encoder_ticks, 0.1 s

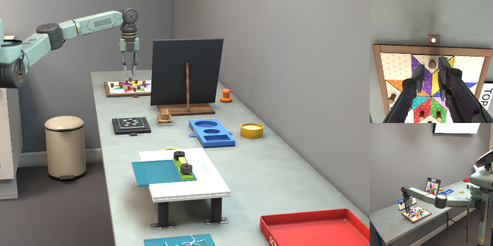R joints -69 101 86 55 83 100 -76, 722 432 65, 0 0 -100, 100 -1 0, 22. Torso joints 604. Base. Camera 391 -1992 589, 22 93 -30, 97 -23 1
1261,3200,3024,2673,2994,3182,1179,22,604,0,0,2048

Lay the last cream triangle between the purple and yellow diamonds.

1246,3243,3000,2693,2967,3222,1165,62,604,0,0,2048
